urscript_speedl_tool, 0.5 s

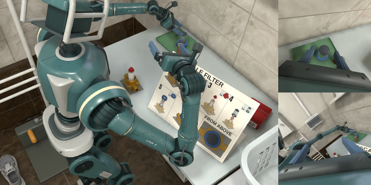R 100 686 794, -30 12 95, 91 33 25, 110. L 229 1020 1324, 74 67 1, 1 0 -100, 64. Base. Camera 1134, 0 76 65, 100 0 0

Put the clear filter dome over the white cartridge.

speedl(in_tool([0.000, 0.000, 0.000, 0.00, 0.00, 0.00]), a=5) # right
rq_move(0) # right
speedl(in_tool([-0.032, 0.000, 0.096, 0.00, 0.00, 0.00]), a=5) # left
rq_move(107) # left
set_base([0.000, 0.000, 0.000])
